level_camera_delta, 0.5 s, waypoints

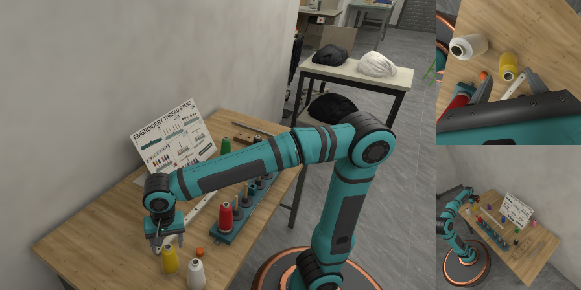R -149 756 553, 0 100 1, -98 0 -22, 68. Base. Camera 883, 0 57 82, 100 -1 0

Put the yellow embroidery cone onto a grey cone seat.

R500545500 B500500500
